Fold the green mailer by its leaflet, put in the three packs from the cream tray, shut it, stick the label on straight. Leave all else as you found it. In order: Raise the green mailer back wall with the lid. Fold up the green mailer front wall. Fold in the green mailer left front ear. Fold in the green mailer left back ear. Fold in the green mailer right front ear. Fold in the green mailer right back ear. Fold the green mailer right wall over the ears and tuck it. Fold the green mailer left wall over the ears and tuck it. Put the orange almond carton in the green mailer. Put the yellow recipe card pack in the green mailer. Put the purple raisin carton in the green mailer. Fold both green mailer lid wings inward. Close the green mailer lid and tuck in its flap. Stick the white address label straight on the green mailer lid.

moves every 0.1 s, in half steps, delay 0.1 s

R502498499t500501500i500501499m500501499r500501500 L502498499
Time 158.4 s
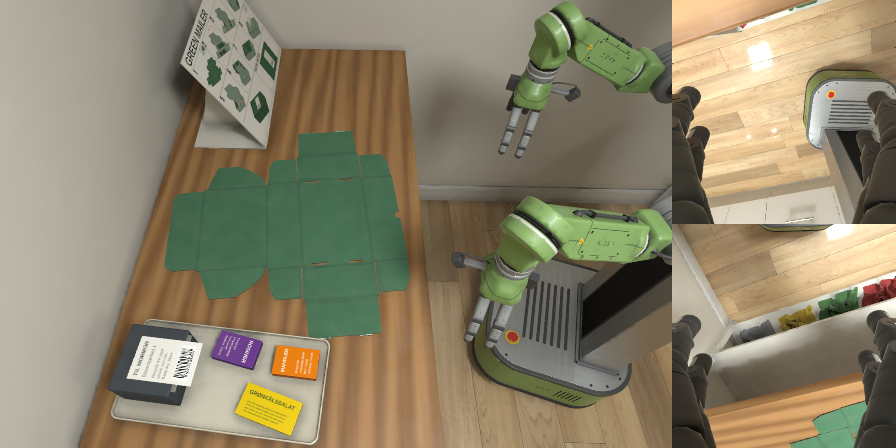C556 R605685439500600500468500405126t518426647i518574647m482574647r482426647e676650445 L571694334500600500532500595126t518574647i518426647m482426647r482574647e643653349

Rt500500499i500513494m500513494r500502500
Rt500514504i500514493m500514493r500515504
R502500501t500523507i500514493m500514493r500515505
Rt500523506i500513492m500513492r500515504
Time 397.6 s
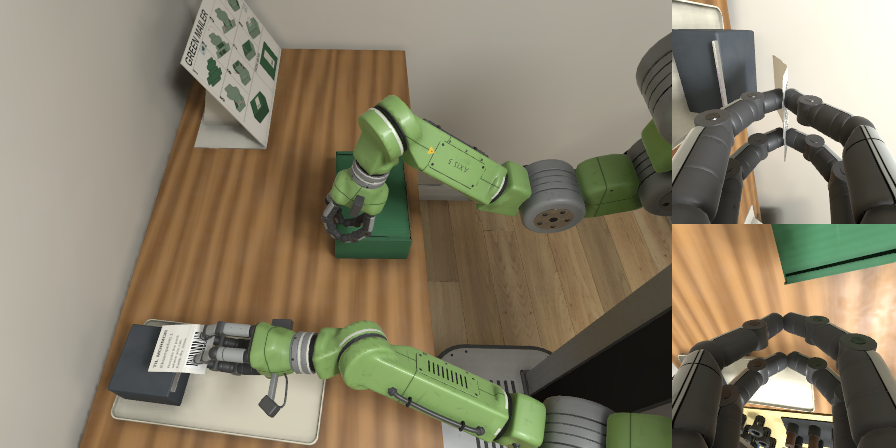C556 R504676364474596495594524477000t519493646i518506646m482509646r482496645e590649362 L451673305404524511476403502000t519505646i518495646m482497646r482507645e583665271

L502500500
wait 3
B499498500
B497492500
B494484500
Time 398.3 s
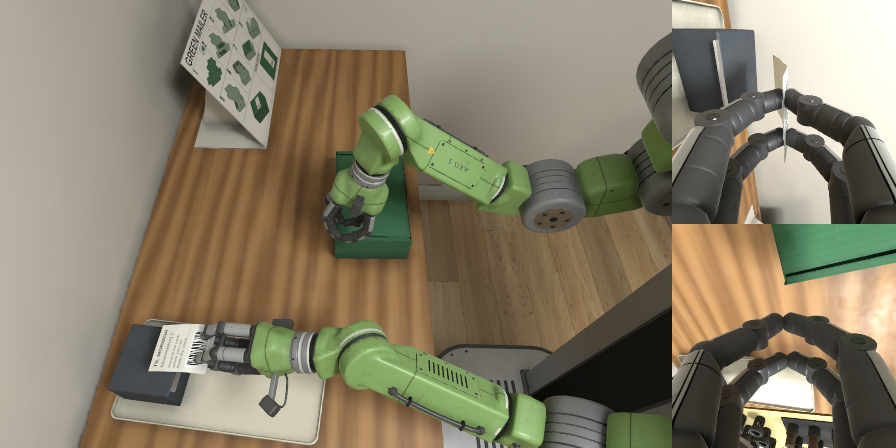C556 R504676364474597496594524477000t519493646i518506646m482509646r482496645e590649363 L451673306404525511476403502000t519505646i518495646m482497646r482507645e584665273

B492475501
L504496508498500502500 B489467501
L504496508 B486459501
B483452500
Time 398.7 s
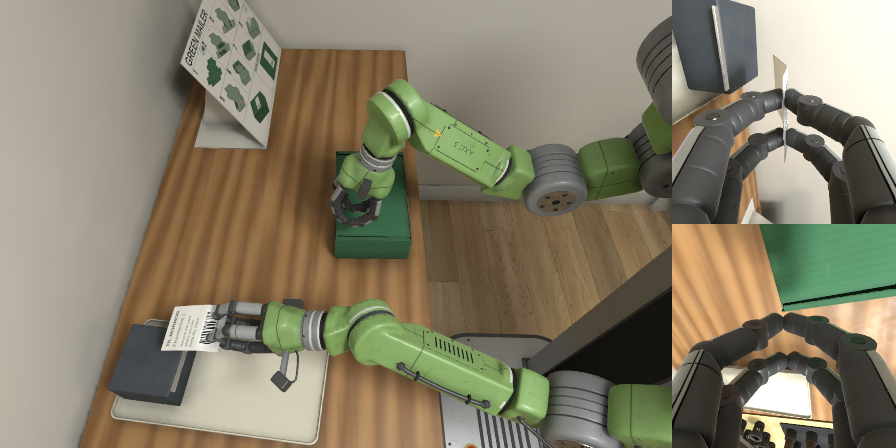C556 R509676377474597495594524477000t519493646i518506646m482509646r482496645e595649376 L456673319404524511476403503000t519505646i518495646m482497646r482507645e589665285

B481446501
B479442501
B478439501
Rm500497499 B478437501
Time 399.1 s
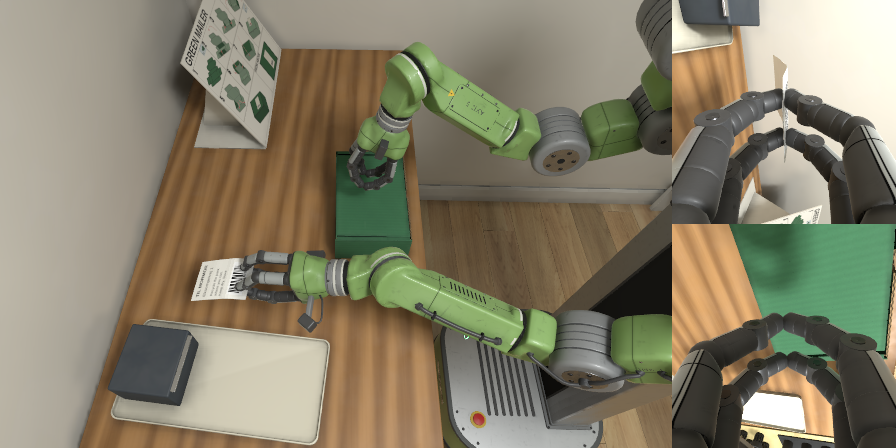C556 R518676401474597495594524477000t519493646i518506646m482509646r482496645e604649400 L465673342403524511476403503000t519505646i518495646m482497646r482507645e598665309

B478435501
B477434501
B477436501
B478438501
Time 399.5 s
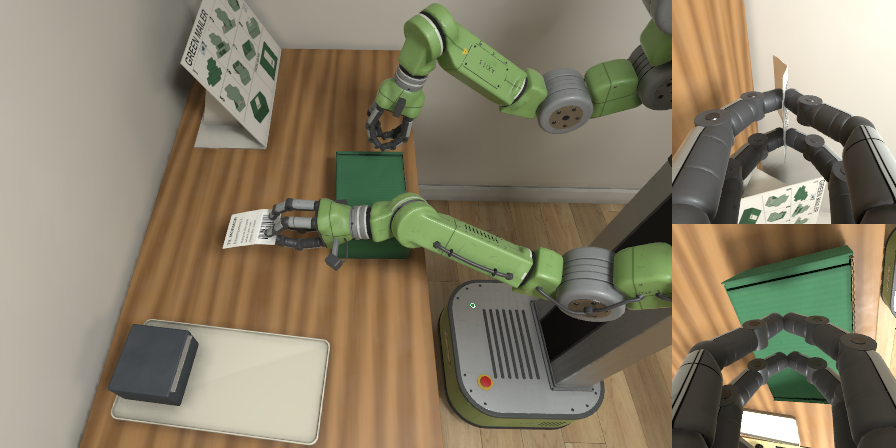C556 R528676429474597495594524478000t519493646i518506646m482509646r482496645e614649427 L475673370403524510476403503000t519505646i518495646m482497646r482507645e608665337

B480442501
B481446501
B483452501
B486459501
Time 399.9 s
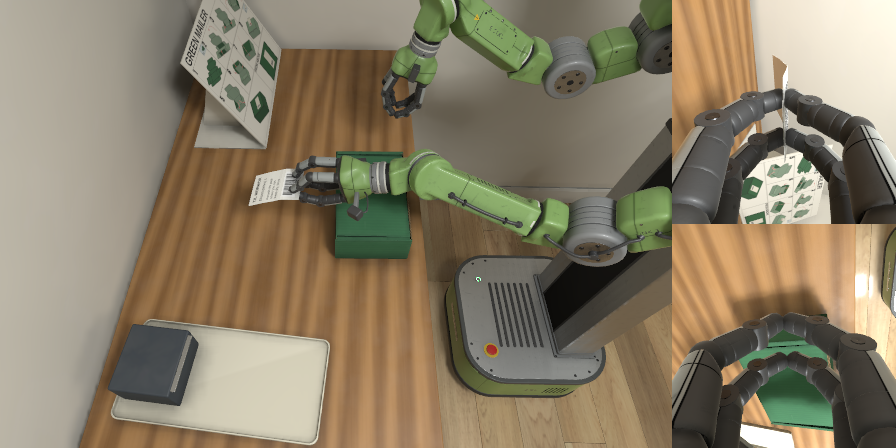C556 R536676452474596495594524478000t519493646i518506646m482509646r482496645e622649450 L484673392403524510476403503000t519505646i518495646m482497646r482507645e617665360

B488466500
B491473500
B493482500
B497491501
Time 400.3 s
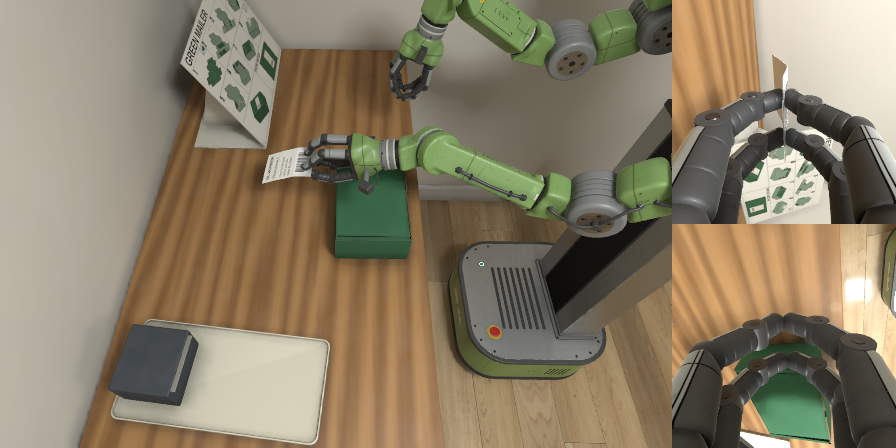C556 R541676463474596495595524478000t519493646i518506646m482509646r482496645e626649462 L488673404403524510476403503000t519505646i518495646m482497646r482507645e621665371

hold
hold
hold
hold
